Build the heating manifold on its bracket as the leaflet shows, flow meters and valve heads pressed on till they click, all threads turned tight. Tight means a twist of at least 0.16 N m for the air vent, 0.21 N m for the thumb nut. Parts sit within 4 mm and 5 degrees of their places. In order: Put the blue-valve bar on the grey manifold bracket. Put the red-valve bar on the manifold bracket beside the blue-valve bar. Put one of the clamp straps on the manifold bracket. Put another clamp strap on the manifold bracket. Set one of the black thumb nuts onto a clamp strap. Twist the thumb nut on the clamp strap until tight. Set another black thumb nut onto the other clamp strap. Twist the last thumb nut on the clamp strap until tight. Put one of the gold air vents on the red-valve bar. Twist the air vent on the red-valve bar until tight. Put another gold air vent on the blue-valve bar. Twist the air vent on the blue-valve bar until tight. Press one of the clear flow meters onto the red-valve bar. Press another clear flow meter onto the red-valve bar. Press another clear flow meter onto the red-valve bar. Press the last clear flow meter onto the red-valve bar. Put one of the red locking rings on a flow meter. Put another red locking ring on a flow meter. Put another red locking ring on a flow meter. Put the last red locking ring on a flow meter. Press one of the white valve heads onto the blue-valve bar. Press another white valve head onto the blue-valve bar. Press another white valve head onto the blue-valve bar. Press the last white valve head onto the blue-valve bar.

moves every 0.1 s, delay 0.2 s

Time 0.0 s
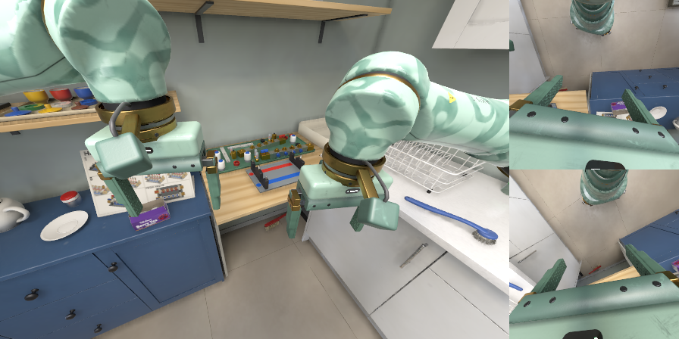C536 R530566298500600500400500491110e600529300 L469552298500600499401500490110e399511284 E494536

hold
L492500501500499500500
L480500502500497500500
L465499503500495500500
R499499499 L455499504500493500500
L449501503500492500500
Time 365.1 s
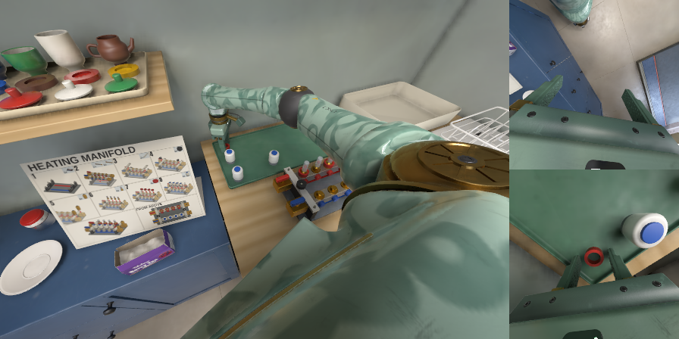C550 R468623388501600500484500401050e525555346 L387574184500600500468500405110e420531121 E458550

hold
R501499500500500500497
hold
R500499500500500500497
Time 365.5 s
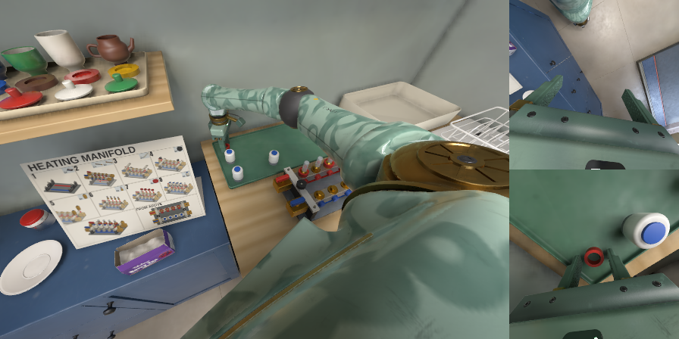C550 R468623388501600500484501401047e526555346 L387574184500600500468500405110e420531121 E458550

hold
R500500499500500500497
hold
R500500500500500500497
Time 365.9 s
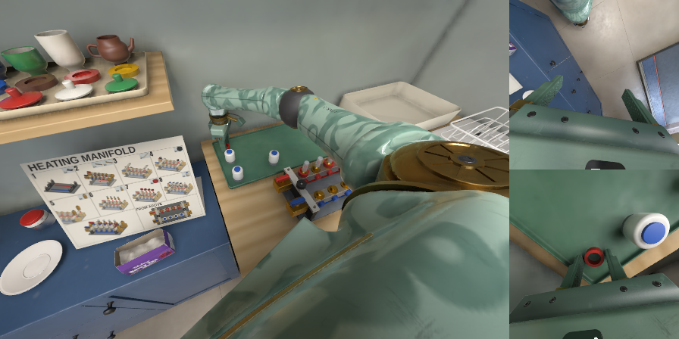C550 R468623388501600500484500401040e526555346 L387574184500600500468500405110e420531121 E458550

hold
R500499500500500500497
hold
R500499499500500500497
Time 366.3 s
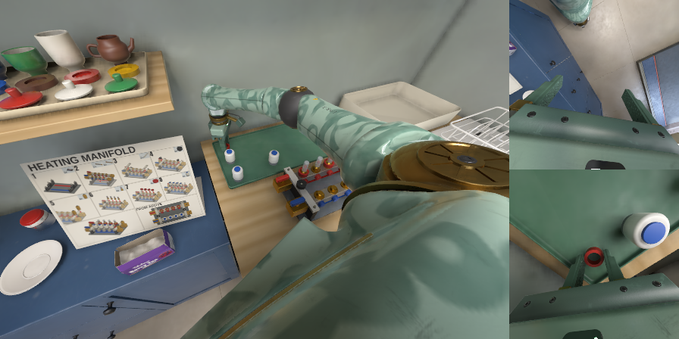C550 R468623388501600500484500401034e526555346 L387574184500600500468500405110e420531121 E458550

hold
R501500500
hold
hold
hold
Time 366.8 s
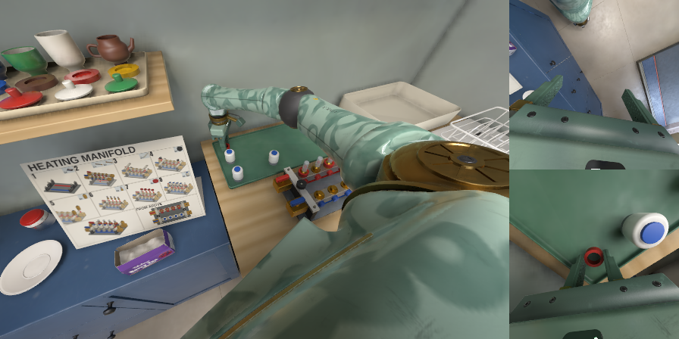C550 R468623388501600500484500401033e526555346 L387574184500600500468500405110e420531121 E458550

R501486499
R505472497500501500500
R517463492500502501500
R530465484500504500500
R541473479499505500500
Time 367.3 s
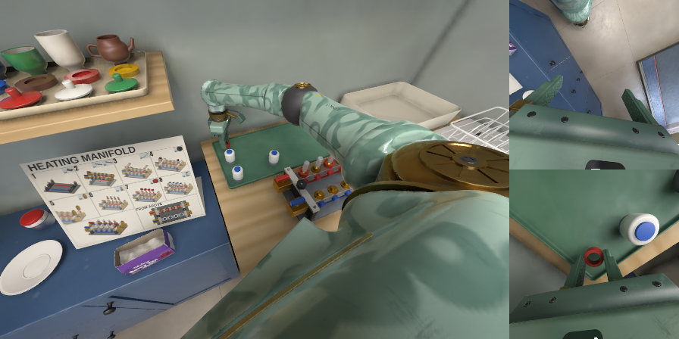C550 R469618387501600500484500401033e528553347 L387574184500600500468500405110e421531121 E458550

R546481476499506500500e556483502
R549485474499506500500e557485497
R549486473499506500500
R549486473499506499500
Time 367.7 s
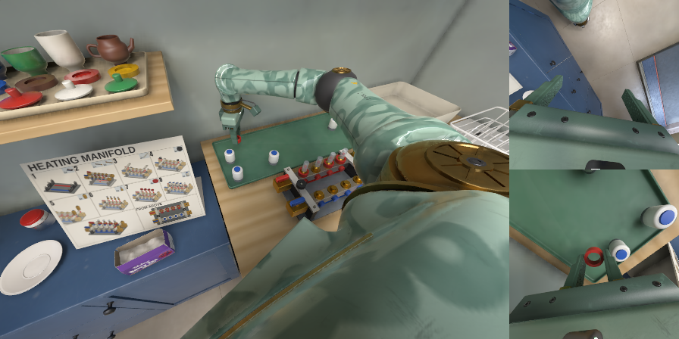C550 R484606380500600501477501403033e550545350 L387574184500600500468500405110e420531121 E458550

R549487473499506499500
R549487474499506500500
R550486474499506500500
R549485474499506499500
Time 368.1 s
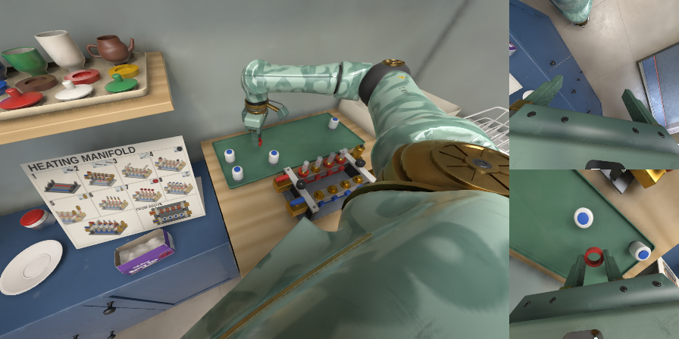C550 R504600369500600501469501405033e572541345 L387574184500600500468500405110e420531121 E458550

R549486473498506499500
R549486473498506500500
R548486474499506500500
R548486474499506499500
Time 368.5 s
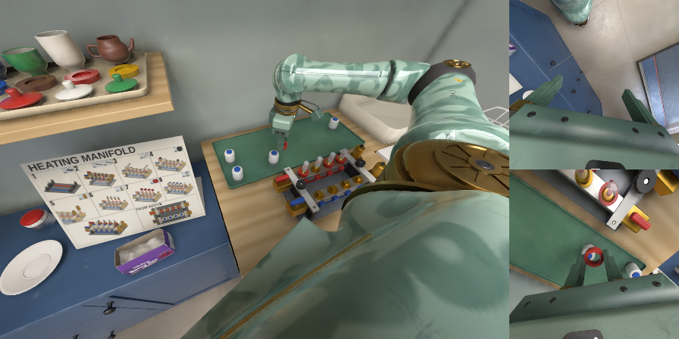C550 R524595358500600501461501408033e592538333 L387574184500600500468500405110e420531121 E458550

R546488475499506499500e535498456
R534497481499505500500e525500464
R522506488e515503476
R510507495
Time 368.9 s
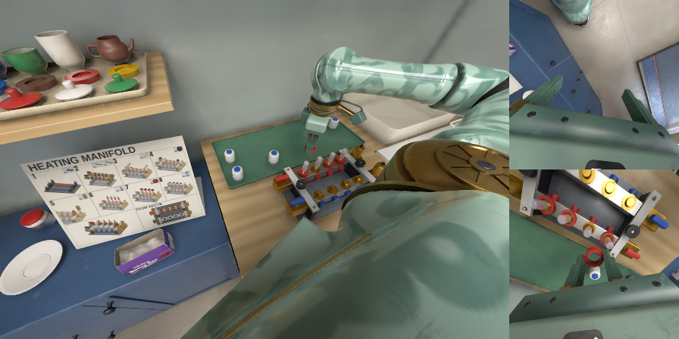C550 R543589347500600501454501411033e609536316 L387574184500600500468500405110e420531121 E458550

hold
hold
R500500500
R501501500
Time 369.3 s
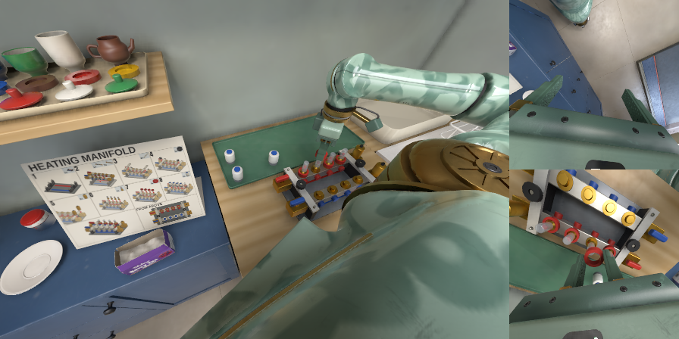C550 R549591344500600500452500412033e613537309 L387575184500600500468500405110e420531121 E458550

R503503503
R504505505
R502506504
R501508501
